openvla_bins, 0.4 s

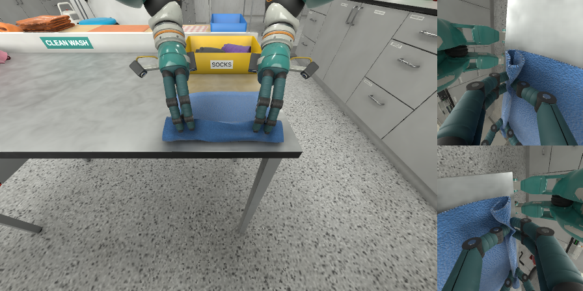R 89 -44 315, -15 98 12, -6 11 -99, 0, tips 0 -8 145, 12 8 148, -12 9 148. L -69 -48 318, 16 98 12, -6 -12 99, 0, tips 0 8 146, 12 -8 148, -12 -9 148. Base. Head 0 48. Camera 1037, 0 -67 -74

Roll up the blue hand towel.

129 122 132 169 128 123 74 128 111 130 128 146 129 128 147 129 127 123 131 169 128 133 74 128 148 130 128 109 129 128 110 129 128 128 128 128 128
